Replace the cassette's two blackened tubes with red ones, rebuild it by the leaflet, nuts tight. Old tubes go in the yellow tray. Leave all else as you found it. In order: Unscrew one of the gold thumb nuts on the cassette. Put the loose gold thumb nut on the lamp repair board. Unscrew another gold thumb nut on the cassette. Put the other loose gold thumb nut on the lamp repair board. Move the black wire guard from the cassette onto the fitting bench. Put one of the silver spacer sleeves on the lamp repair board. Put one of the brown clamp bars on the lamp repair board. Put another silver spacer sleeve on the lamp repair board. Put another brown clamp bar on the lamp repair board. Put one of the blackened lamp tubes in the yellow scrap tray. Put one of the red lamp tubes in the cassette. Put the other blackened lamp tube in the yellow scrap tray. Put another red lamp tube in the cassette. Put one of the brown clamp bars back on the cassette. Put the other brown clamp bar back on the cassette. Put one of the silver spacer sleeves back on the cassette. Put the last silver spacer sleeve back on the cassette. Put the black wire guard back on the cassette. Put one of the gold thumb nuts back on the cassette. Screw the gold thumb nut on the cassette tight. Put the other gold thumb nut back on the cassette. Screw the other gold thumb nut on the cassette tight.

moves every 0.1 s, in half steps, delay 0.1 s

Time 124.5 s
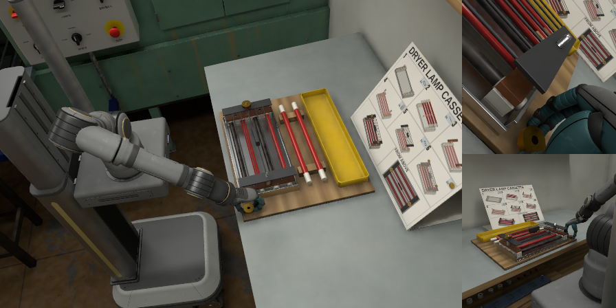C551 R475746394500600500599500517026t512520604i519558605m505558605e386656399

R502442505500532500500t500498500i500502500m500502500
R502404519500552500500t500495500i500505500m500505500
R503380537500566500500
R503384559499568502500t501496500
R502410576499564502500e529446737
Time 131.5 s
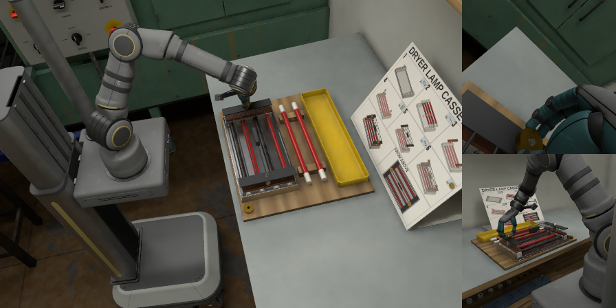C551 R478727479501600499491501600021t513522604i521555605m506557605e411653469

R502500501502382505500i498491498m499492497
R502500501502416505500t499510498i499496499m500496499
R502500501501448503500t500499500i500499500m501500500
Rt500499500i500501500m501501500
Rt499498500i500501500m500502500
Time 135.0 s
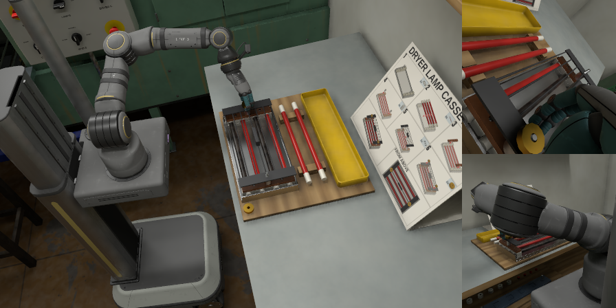C551 R478728480499600501529501404034t513516605i520562606m505562605e389681504

R502498496500536500500t500505500i500499500m500495500e534484485
R501498498500480500500t500505500m501500500
R498498499502422501500t500505500
R498498499500382500500t500504499i499495499m500496499
R499498497500358500500t500509497i499492498m499492497
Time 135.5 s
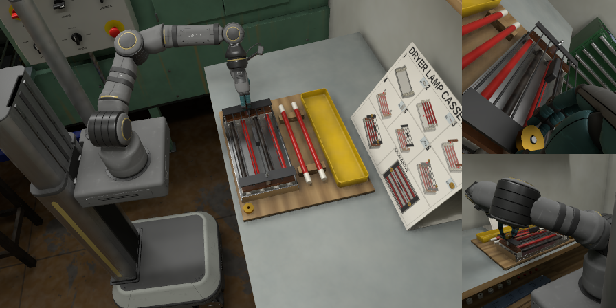C551 R478728480500600500508500400025t514522605i520559606m506559606e395678502

R499498497501348498500t499514495i499490497m499490496
R499496497501346498500i499492498m500491497e435364394
R497496496499346497500
R497494496499344497500
R499498497501350498500
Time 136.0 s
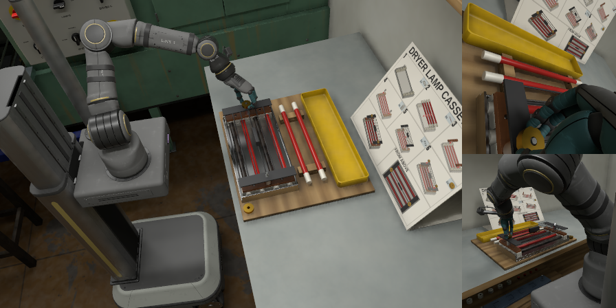C551 R478728480499600501587501450021t514523604i520556605m505557605e380657489

R499498497501368498500
R499496497501390498500
R499494497502408496500
R501494498501412498500
R501496498501406498500
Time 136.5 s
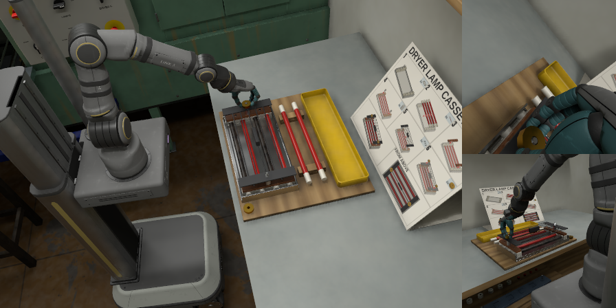C551 R478728480498600499594502533021t514523604i520556605m505557605e390640452

R503498499503394499500e547516542
R503498499505378498500e568530567
R503498499505364498500e590548585
R504498500505352498500e607568592
R504498500505348498500e615588590
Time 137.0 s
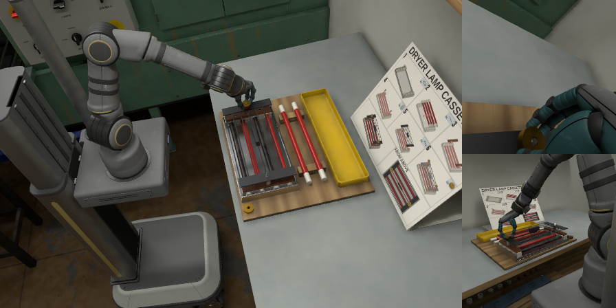C551 R478728479499600498541502591021t513523604i520556605m505557605e403646463

R503498499503346499500e614600578
R502498501502346501500
R502498501501358503500
R502498501501380503500t497514496m500494498
R500498500501416503500t498507498i500497499m500497499
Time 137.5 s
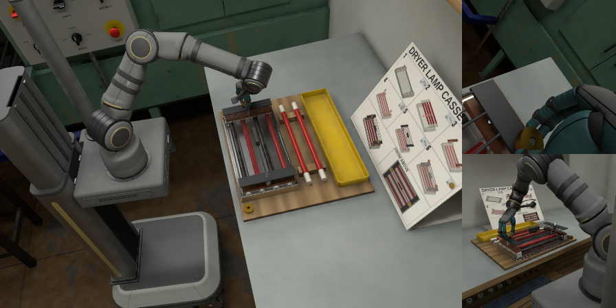C551 R478728479501600499453501588021t515522604i520556605m505556605e419660473

R500498500502450501500t499500500i500501500m500501500
R500498500502474501500t500499500m500501500
Rt500499500i500502500m500502500
R502500501500496500500t500499500i500502500m500502500
Rt499497500i500504500m500504500
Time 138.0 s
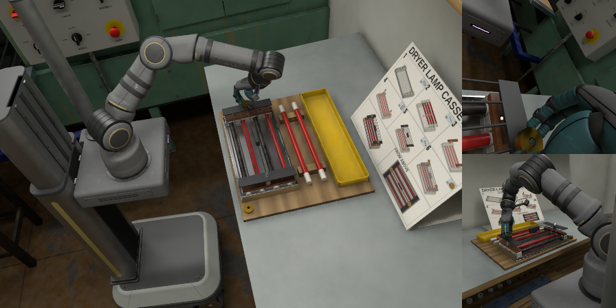C551 R478727479500600500423500564025t515519605i520557605m506558605e424666473

Rt498495500i500505500m500505500
hold
Rt498498500
R499500497500514500500t499500500
R499500497500538500500
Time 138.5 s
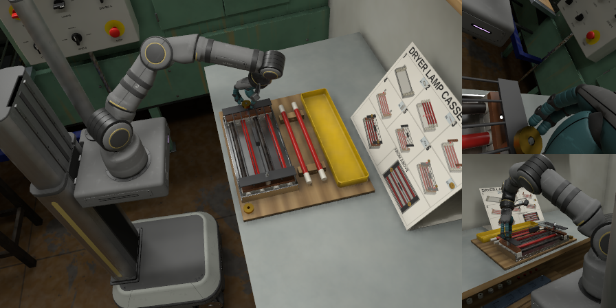C551 R478728480500600500423500563035t513515605i520562605m506563605e424666473

R499500497500570500500
R499498497500600500500
R501498498500622500500
R501498498500634500500
R499498497500638500500
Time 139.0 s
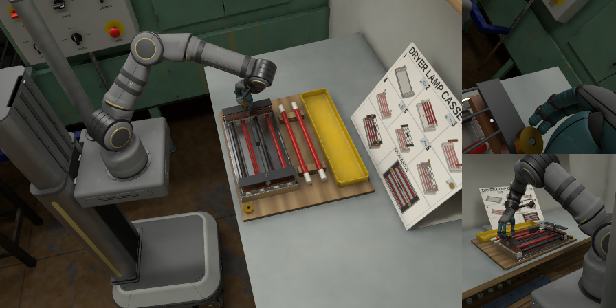C551 R478728480500600499467501594035t513515605i520563605m506563605e415658473

R499496497502638501500
R499496497502638501500
R499496497502640501500
R499498497500640500500
R499496497500640500500
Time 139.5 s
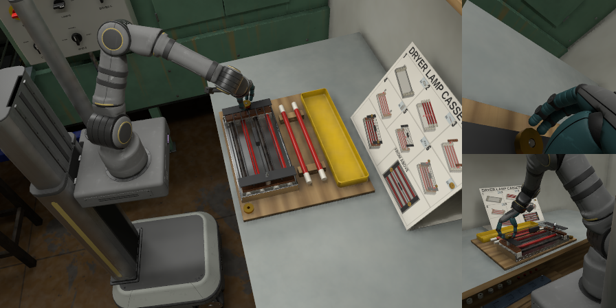C551 R478727480499600500549501587035t513515605i520563605m506563605e399649474

R501496498498638499500
R503494499499638497500e403596627
R504494502497638496500
R504494502497638496500
R503498504497638496500e474664607
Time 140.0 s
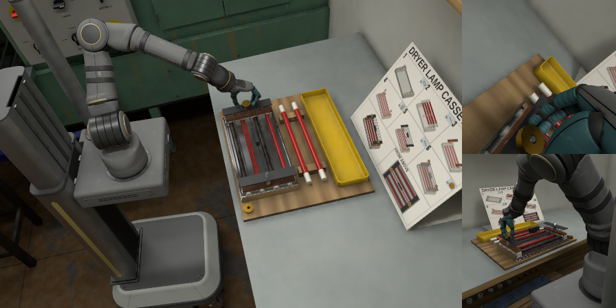C551 R478727479498600500599502512035t513515605i520563605m506563605e380659490

R502504501496640498500e505624569
R501506498498642499500e534572536
R503506495498642499500e560528513
R503502495497642496500e583512502
R504500495497642496500t500501500m500499500e601508492
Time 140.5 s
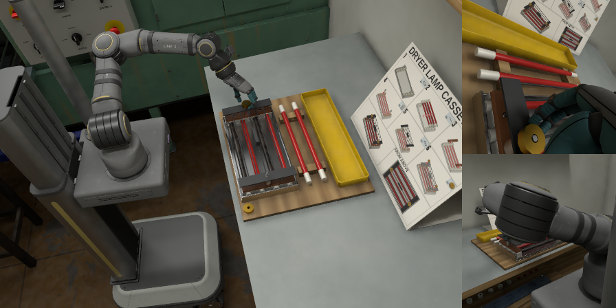C551 R478728480498600501562502422035t513515605i520563605m506563605e384681504

R504498497496630498500t500506500i500495500m500495500
R502498496498612499500e598504480
R502498496498564499500t500505500i500495500m500494500
R501498498500510500500t500505500i499500500m500494500
R500498500502448501500t500502500i500501500m500499500e453466497
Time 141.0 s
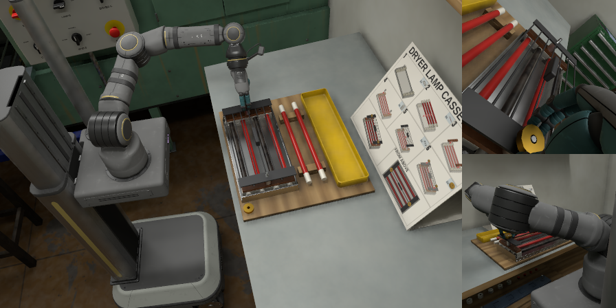C551 R478728480500600500495500400026t513520605i520558605m506559606e398682502

R500498500502400501500t500505498i499497499m500497498
R499498497502368501500t500511497i499494499m499494497
R499498497500352500500t500514496i499492499m499491497
R499496497499346497500
R499496497499344497500
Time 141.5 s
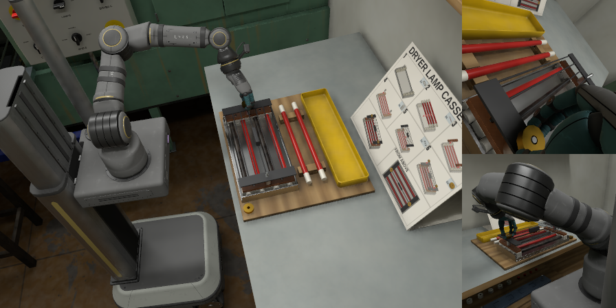C551 R478728480499600501559501420022t514523604i520557605m505557605e382667497

R499496497499346497500t500514496
R499496497501348498500
R499498497501362498500
R501498498503382499500
R501496498501400498500
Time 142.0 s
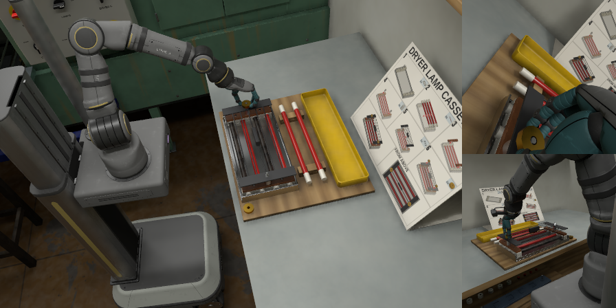C551 R478728480499600500600501498022t514523604i520557606m504557606e383644469

R501494498501412498500
R501494498501410498500
R501496498503400499500t498513496i499493498e539510525
R502498501504386500500
R504498502505370498500e580540580
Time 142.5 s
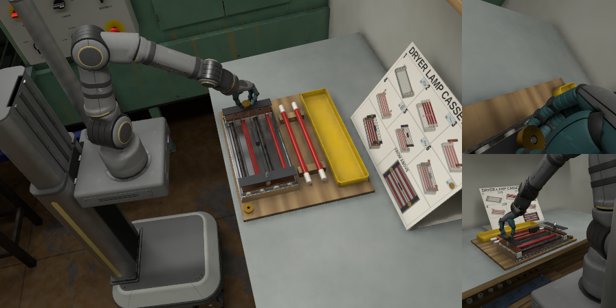C551 R478728479499600498576502565022t514523604i520558606m504558606e394641454

R504498500505358498500e600560592
R504498500504350500500e613580593
R504498500504346502500e617594584
R502498501503346504500e611602566
R502498501503350504500
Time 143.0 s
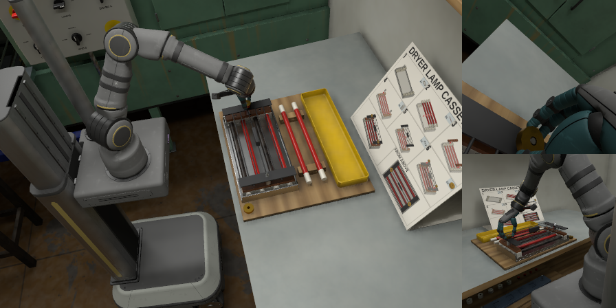C551 R478728479501600499501501600022t514522604i520556605m505556605e410651468

R500500500501370503500
R500498500501398503500t498510497i500496499m501495498
R499498502501434503500t499503500i500499500m500499500
R500498500501464503500t500499500i500501500m500501500
Rt500499500i499501500m499501500
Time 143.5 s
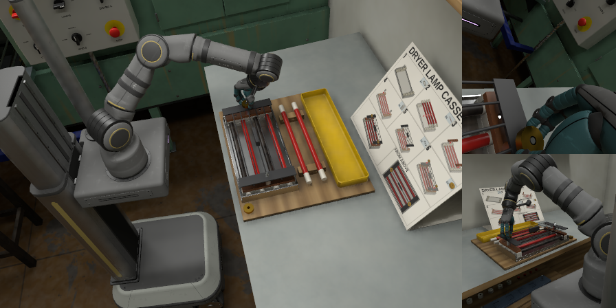C551 R478728479501600500428501569023t514521604i520557605m505557606e423665473

R498500499499494502500t499499500i500502500m500502500
Rt499498500i500502500m500503500
Rt499495500i500505500m500505500
Rt498495500i500504500
R501500498t498497500
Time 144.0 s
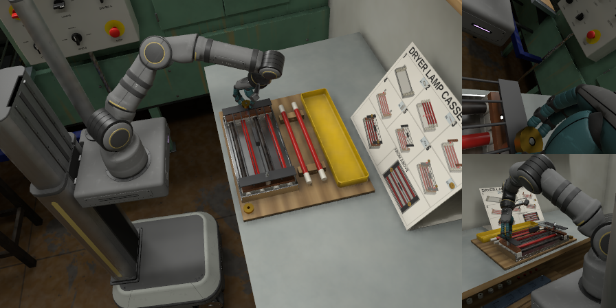C551 R478727480501600500423500564032t514517605i520561606m505561606e424666473

R501500498499506502500t499500500m501501500
R501500498499526502500
R501500498500552500500
R500498500500586500500
R498498499501612498500
